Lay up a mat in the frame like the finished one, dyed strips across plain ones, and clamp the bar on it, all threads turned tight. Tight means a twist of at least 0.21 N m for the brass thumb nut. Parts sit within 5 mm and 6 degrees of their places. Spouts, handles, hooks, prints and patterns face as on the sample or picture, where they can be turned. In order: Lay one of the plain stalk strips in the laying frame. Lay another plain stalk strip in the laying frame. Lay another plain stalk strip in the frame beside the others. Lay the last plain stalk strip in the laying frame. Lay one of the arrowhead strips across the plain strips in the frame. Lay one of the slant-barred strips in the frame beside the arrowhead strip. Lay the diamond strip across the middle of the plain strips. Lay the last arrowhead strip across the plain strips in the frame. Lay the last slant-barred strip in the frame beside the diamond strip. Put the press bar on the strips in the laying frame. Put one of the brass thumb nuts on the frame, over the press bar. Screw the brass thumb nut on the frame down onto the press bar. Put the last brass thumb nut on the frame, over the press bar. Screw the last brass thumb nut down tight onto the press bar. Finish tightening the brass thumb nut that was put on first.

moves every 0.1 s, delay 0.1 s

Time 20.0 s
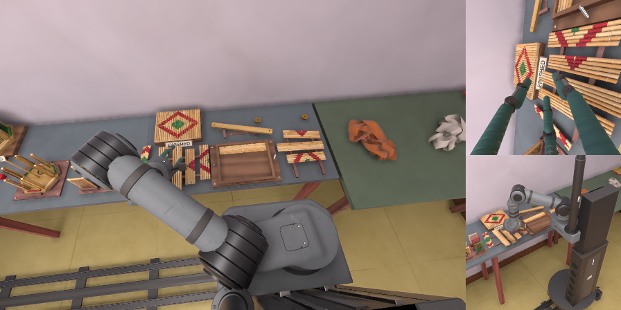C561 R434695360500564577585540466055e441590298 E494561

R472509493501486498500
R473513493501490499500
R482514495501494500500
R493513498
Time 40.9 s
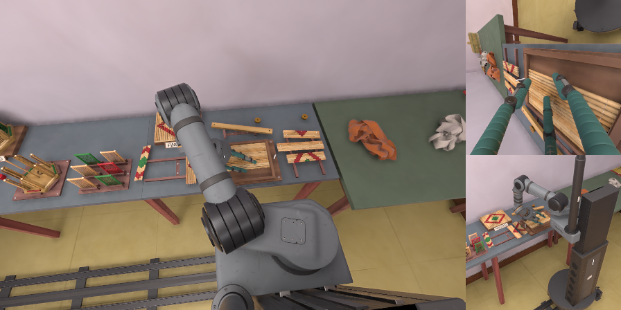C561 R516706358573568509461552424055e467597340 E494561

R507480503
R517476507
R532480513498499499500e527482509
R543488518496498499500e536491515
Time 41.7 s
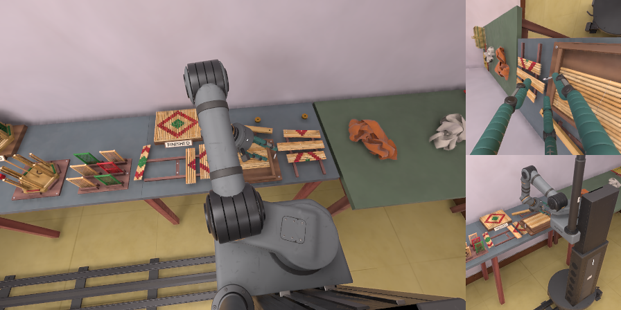C561 R542694369574567507465546418055e492587351 E494561

R550500521496497499500
R550501522496497498500
R550501522496496498500
R548502521496496498500
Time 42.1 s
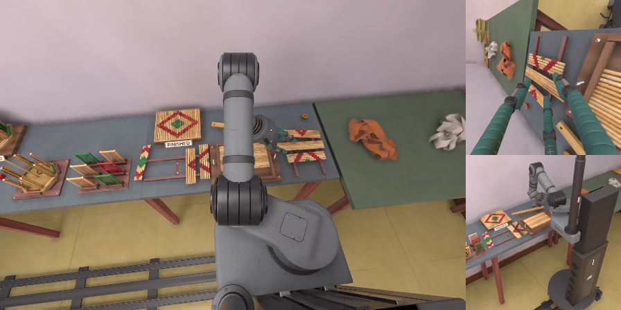C561 R563694378575566505470541414055e509589359 E494561

R541508517497498499500
R530514514498498499500
R517515509
R506513503
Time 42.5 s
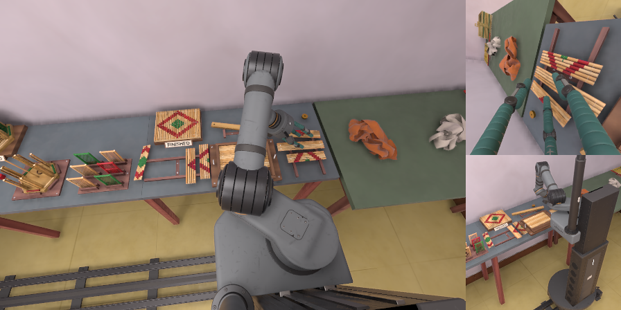C561 R580698385575565504473537411055e520594364 E494561

R500507501
R500502500
hold
hold
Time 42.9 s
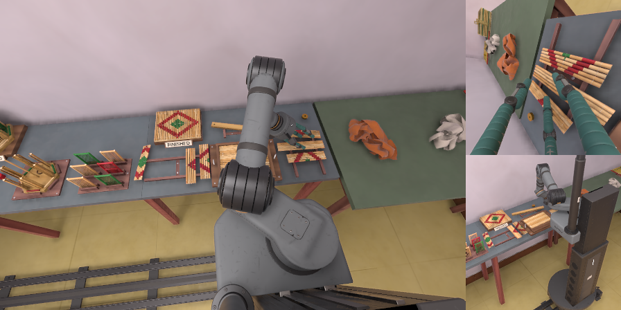C561 R581701386576565505474538411055e521596364 E494561

hold
R499503501
R500507501
R500511501
R500514500501499500500
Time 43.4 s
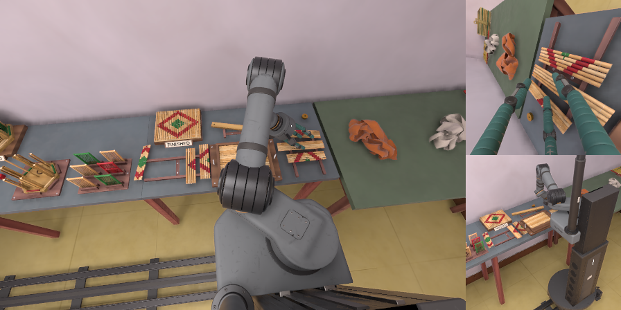C561 R581703386576565505473538411055e521599365 E494561

R500513501
R500510500
R500507500
R500505500
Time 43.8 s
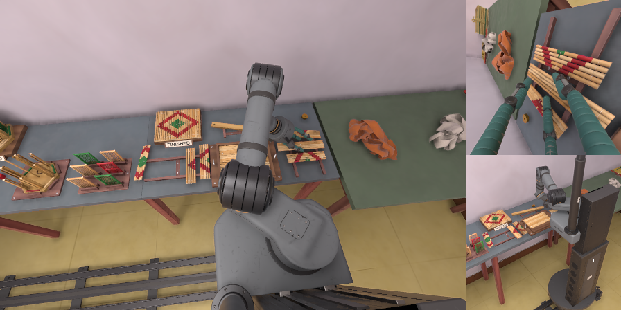C561 R581708386576565506474539411055e521603366 E494561

hold
hold
R500500500500500501490
hold
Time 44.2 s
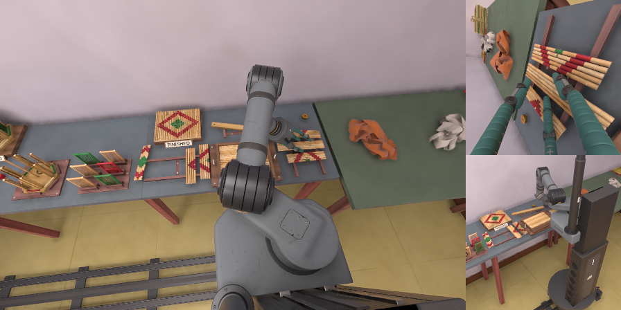C561 R581709386575565507474539411055e521603366 E494561

R500500500500500500500
hold
hold
hold
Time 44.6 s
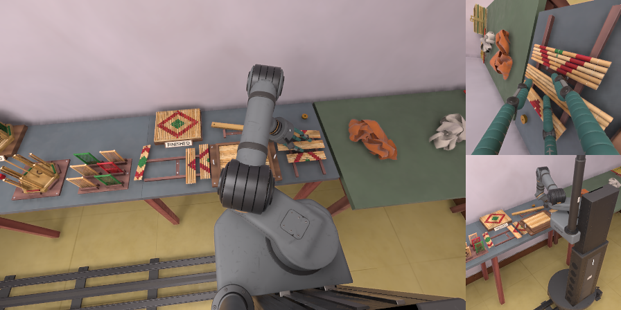C561 R581709386575566507474539411050e521603366 E494561

hold
hold
R500494500
R500488499
R497479498
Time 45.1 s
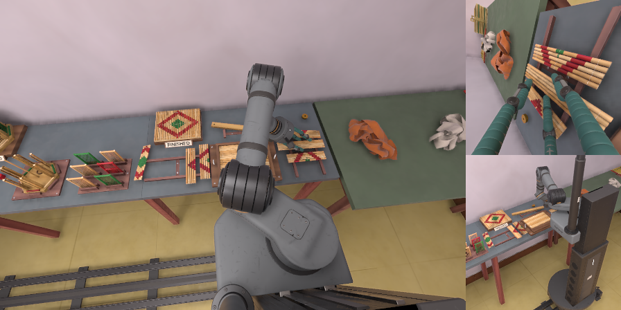C561 R580706386575566507474539411050e521601365 E494561

R493473496
R480472490
R467477483
R458487479499500499500
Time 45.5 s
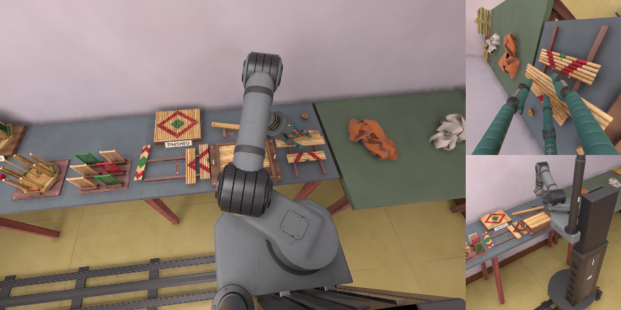C561 R572695382575566507475539411050e514590360 E494561

R455495477499500499500
R454499477
R455500477500499500500
R454501477
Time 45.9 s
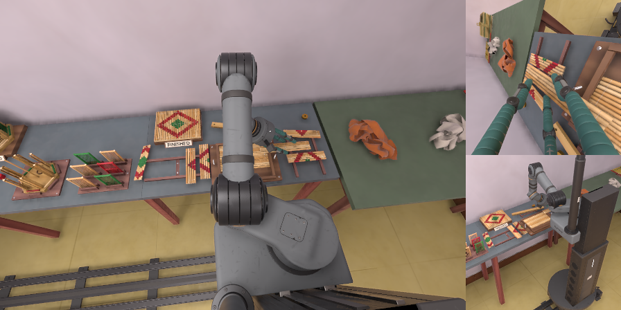C561 R553694372575565508476539411050e497588355 E494561

R454500476
R454500477499500500500
R454501477
R454502477
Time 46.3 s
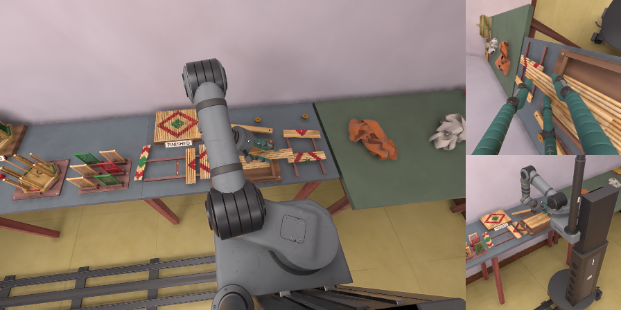C561 R533694362575565509477539411050e479587347 E494561

R456504478
R464509483499499500500
R473514487
R484515493e488513490
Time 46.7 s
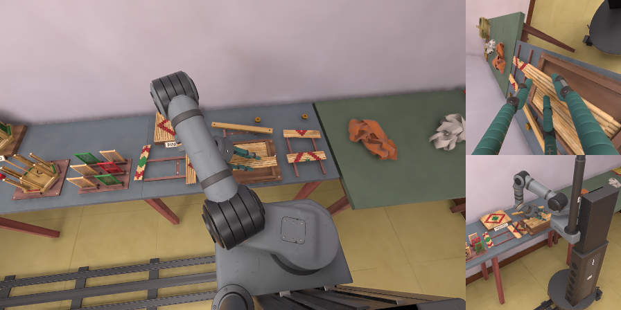C561 R517697354576565509478538410050e465591339 E494561

R494513498e497510496
R499507499
R500503500500500501500
hold
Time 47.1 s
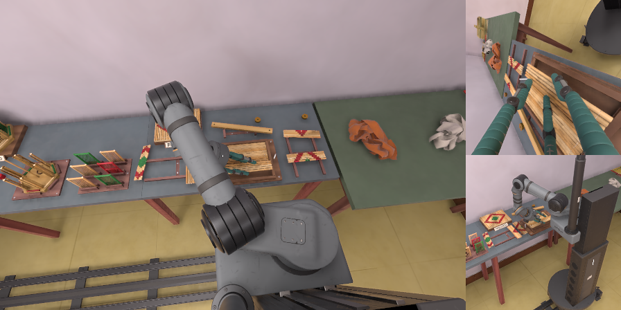C561 R515701353575565509478538410050e464594338 E494561

hold
hold
R500502500502500500500
R499505500504500501500
R499508499507500501500
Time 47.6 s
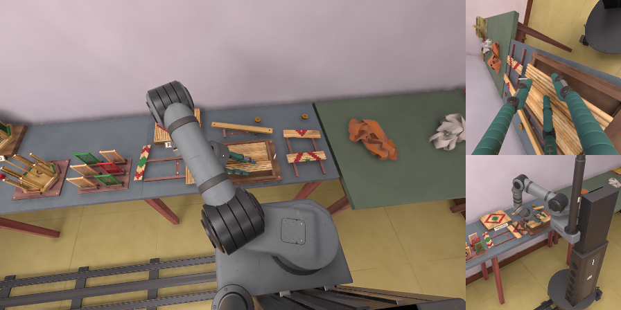C561 R515702353575566510477540411050e464595337 E494561

R500509499509500502500
R500509499507500502500
R500508499504500501500
R500506500
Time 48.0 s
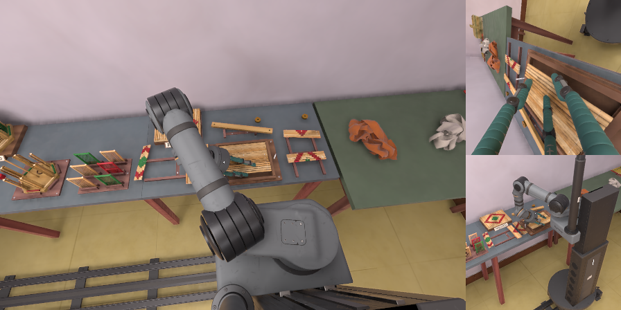C561 R515705353573566517476548416050e463598335 E494561

R499503500500500500510
R499501500500500500505
hold
hold
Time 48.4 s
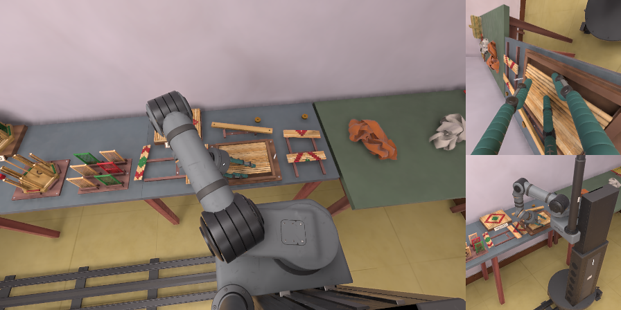C561 R515707353574566517476549416055e463599335 E494561

R500500501499499500500
R501498501494495499500
R502496502490491498500
R503496503487489497500
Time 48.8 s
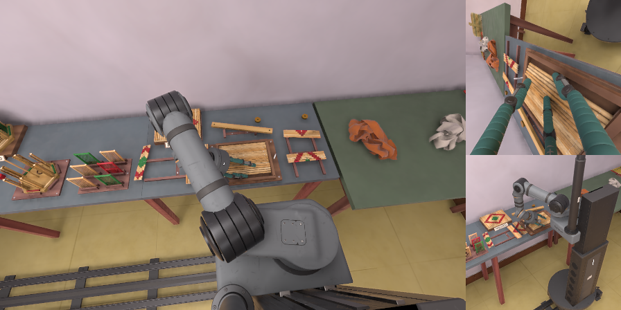C561 R515706353573566517481544412055e463598336 E494561

R503496504487488497500
R503496504487488497500
R502497503488489497500
R502498498492494498500
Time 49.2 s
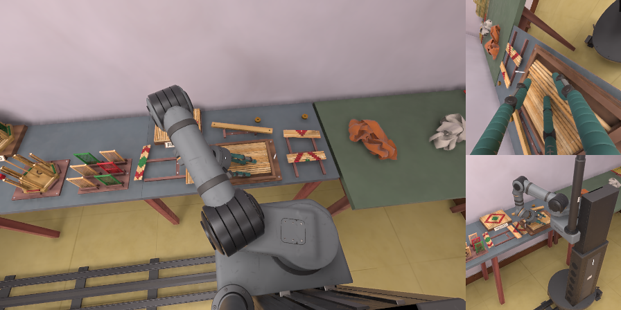C561 R516704355573566517499527404055e464597338 E494561

R501499493
R501500489500500500500
R501500489
R501500491
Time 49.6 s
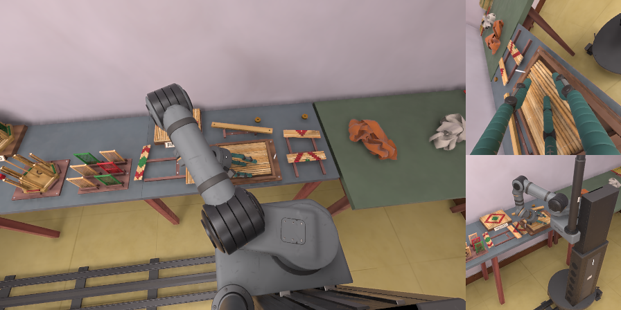C561 R517704351573566517503522403055e463596337 E494561

R501500495
hold
hold
hold
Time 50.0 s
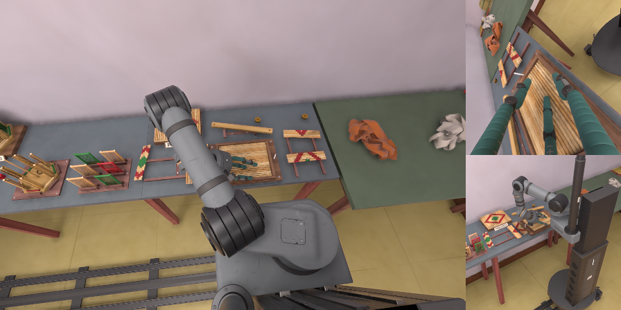C561 R517704350573566517503522403055e463596336 E494561

R499500502
R499498505
R500493504
R498487502500499500500
R489481501500497500500
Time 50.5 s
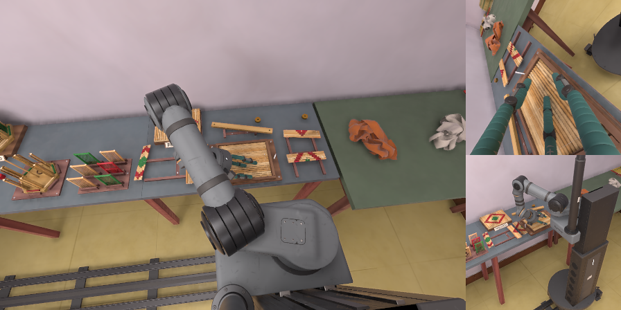C561 R517702351573566517503522403055e463593336 E494561

R481479502500495501500
R485486502
hold
hold
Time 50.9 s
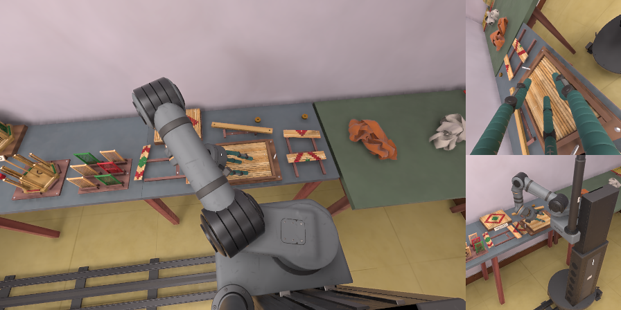C561 R511695352572567521507522403055e461587332 E494561

Re489500513
R500500500e488500514
Re488500514
Re488499514
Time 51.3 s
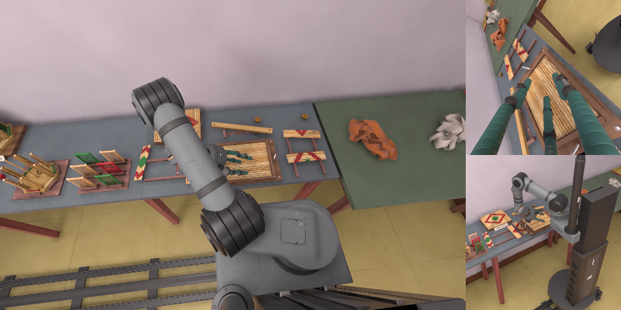C561 R511695352572566520507522403055e461587332 E494561

Re488500515
Re487499515
Re487499515
Re487500516
Re487500516
R500499501
Re487500517
Re487500516
Re487501516
R500500500501500499500
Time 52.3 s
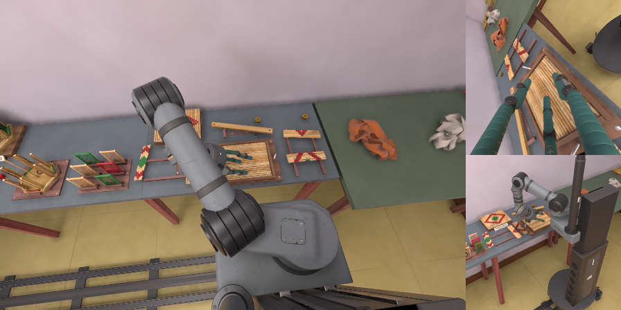C561 R511695352572566520507522403055e461587332 E494561

Re488500515
R495500501500497501503
R484498503500489502500
R475496504501483503500
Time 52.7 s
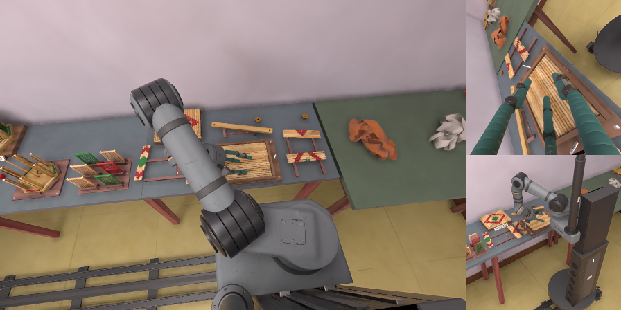C561 R508695352570567526513523404058e459586329 E494561

R470497503501481503500
R470499504501481503500e479496483
R471501506501481503500e472497497
R471501507500481503500e471499497
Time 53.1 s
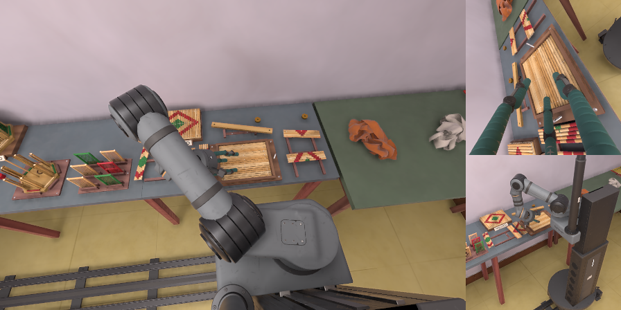C561 R495694355556569545539526412058e450584323 E494561

R471501506499481503500e476498488
R470500504499480504500e492495475
R467500505499478504500e514493467
R463500505499475504500
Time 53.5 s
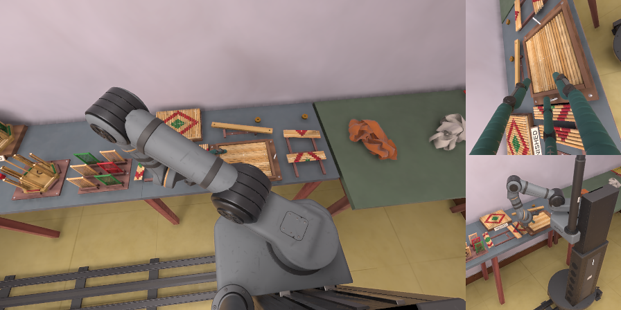C561 R485694357543571555556527422058e445583318 E494561

R460501504498472505500
R459501502498471505500
R464500502498476504500
R467501504498480503500
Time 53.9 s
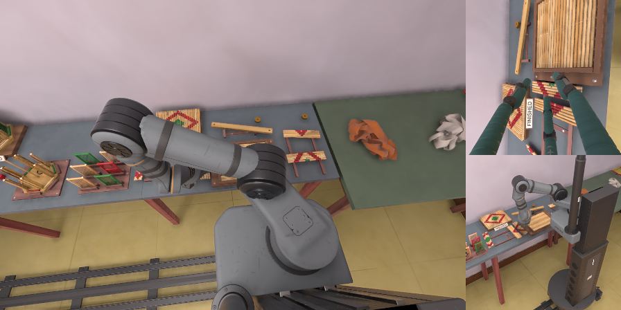C561 R469694359517574565578530446058e452581311 E494561

R469502506498480503500
R470504505498481503500
R472509504498484503500
R476513504499489502500
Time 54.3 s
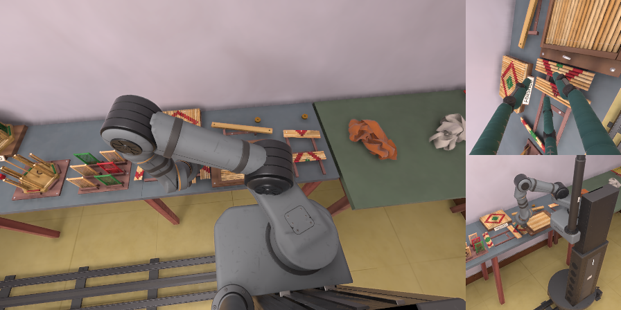C561 R456696360497577564589532467058e455581313 E494561

R485514503
R493512501500498500500
hold
hold
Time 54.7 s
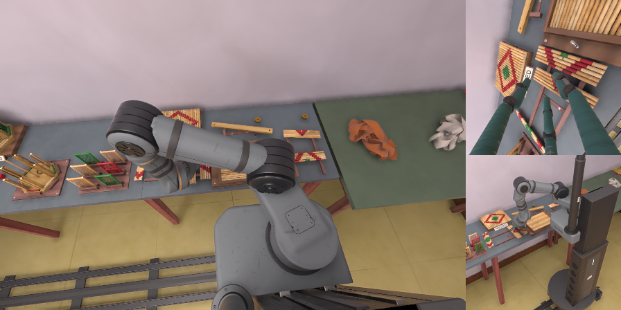C561 R453701361493577564591532472058e455586314 E494561

hold
hold
hold
R500504500
R500507499500500501500
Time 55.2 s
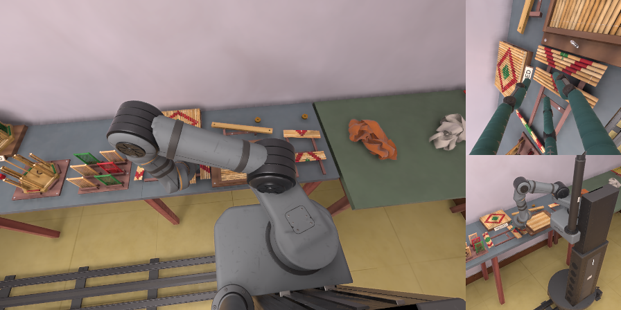C561 R453702361493577564590532472058e454586314 E494561

R499511499
R499513499
R499513500500499500500
R499511500
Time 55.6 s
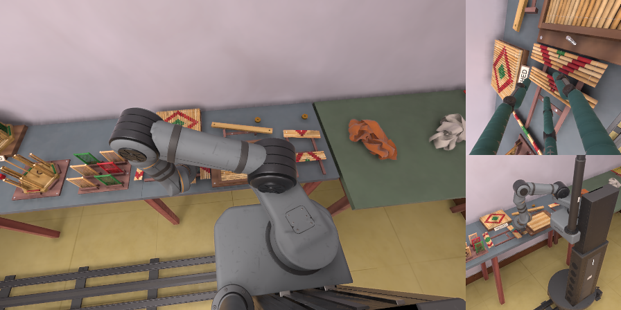C561 R452707361492576564590533472058e453591313 E494561

R501507500
R500504500
hold
hold
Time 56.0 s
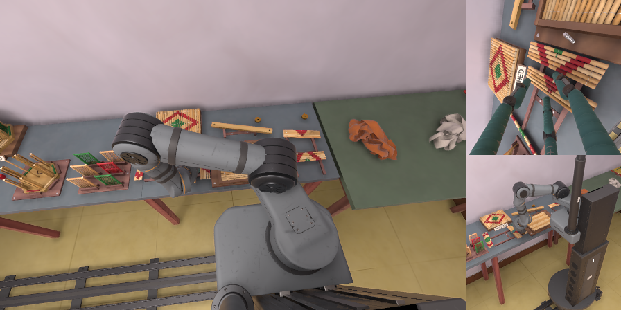C561 R452709361492576564590533472058e453594313 E494561

R500500500499500500487
hold
hold
hold
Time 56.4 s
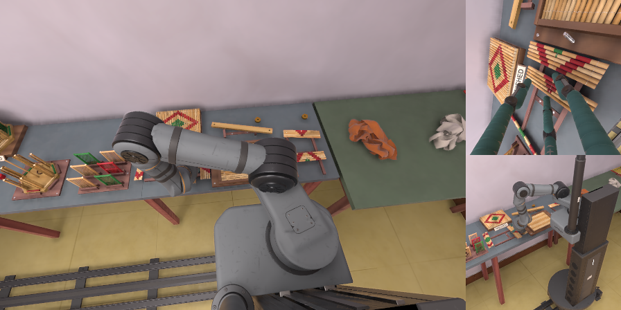C561 R452709361492577563590532472051e453593314 E494561

hold
hold
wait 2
R500494500
R501487500
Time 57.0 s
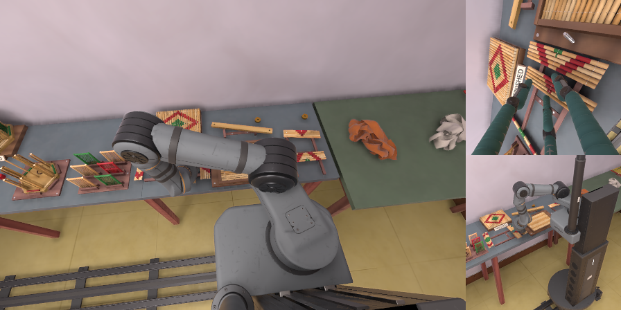C561 R452709361492577563590532472050e453592314 E494561

R504478500
R510471501
R525472502
R541479504501500500500e527481503
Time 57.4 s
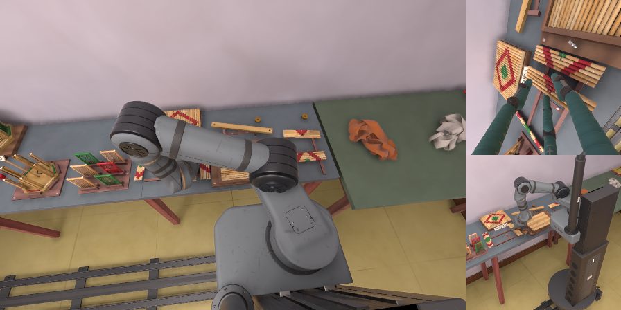C561 R456699361492577563590533472050e459581314 E494561

R550488505e535492503
R554496506501501500500
R554500506
R551502505
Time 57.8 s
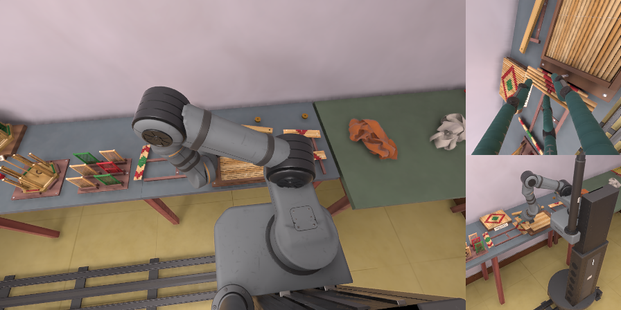C561 R477693363491576564590533472050e472580317 E494561

R545506504
R537509503500501499500
R523511501e545505501
R509511500
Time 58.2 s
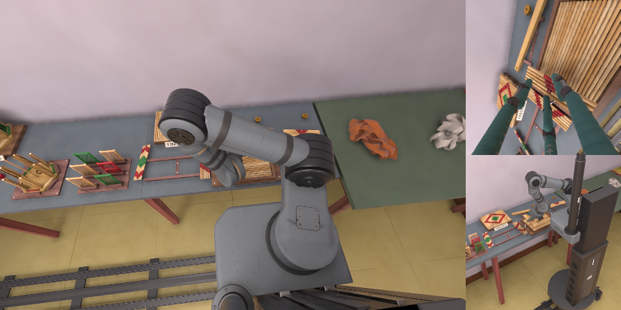C561 R495696365492576564590533472050e484584319 E494561

R504507499e521502500
hold
hold
hold
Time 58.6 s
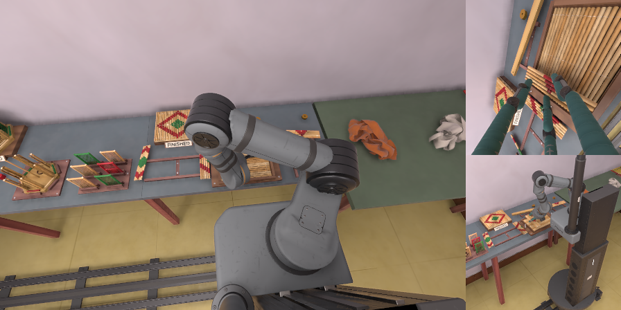C561 R496700365493576564590533472050e490586319 E494561

hold
hold
hold
hold
R499502499
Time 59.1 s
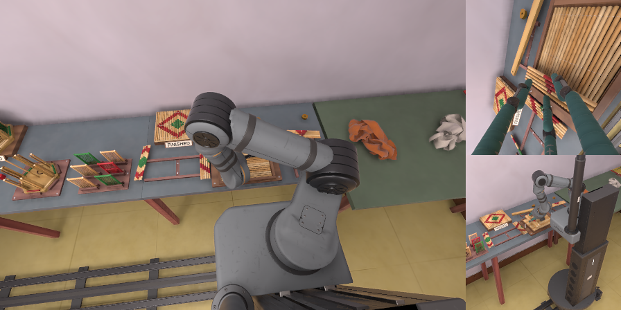C561 R496700365492576564590533472050e490585319 E494561

R498505499499500500500e503504500
R498509499498500500500
R499511500497500500500
R499511500
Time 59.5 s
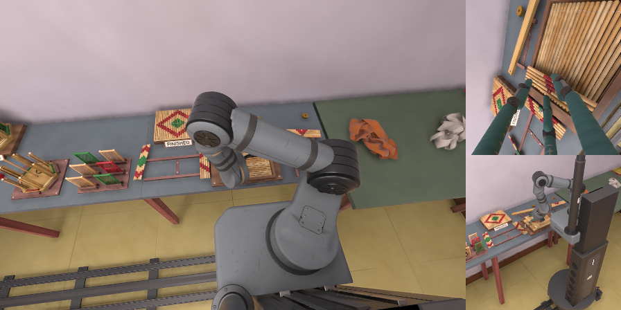C561 R495702365493578562590532471050e490586320 E494561

R499509500498500500500e504507504
R500506499
R500504499499499500510
R500502500500499500505
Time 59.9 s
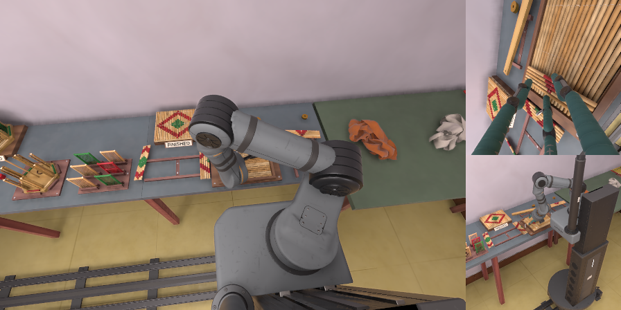C561 R495706364493579561590531471051e491589321 E494561

hold
hold
R500500500500501501500
R501499501500506504500
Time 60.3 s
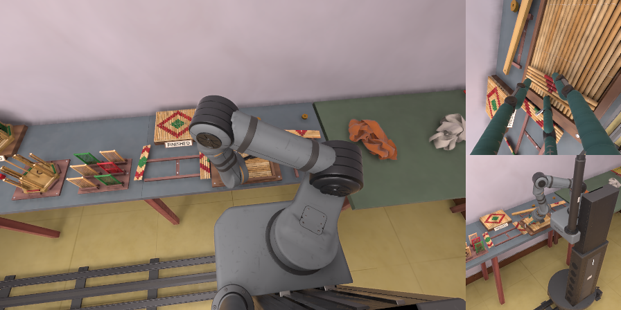C561 R495706365492579561590532471055e491589321 E494561

R501498503499510507500
R502497503499512509500
R503497504499512510500
R503498503499512510500
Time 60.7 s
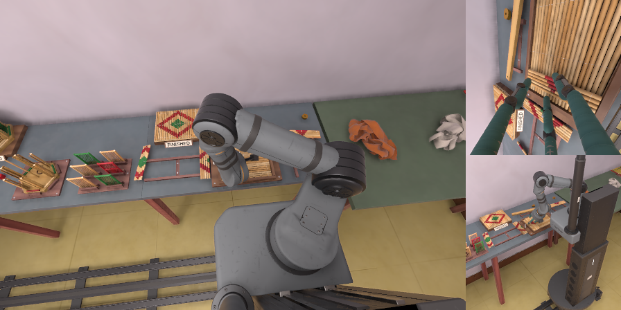C561 R496705366493579561579542456055e494588322 E494561

R503498503499512510500
R503498503499512510500
R503498502499511509500
R498499501499507505500
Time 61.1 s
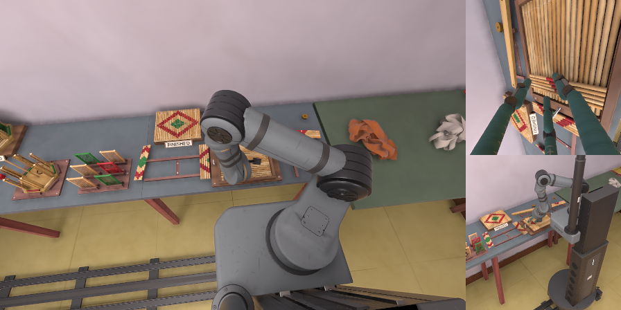C561 R497704367492579561564552442055e498587323 E494561

R492500499
R489500499
R489500499500500500500
R492500499
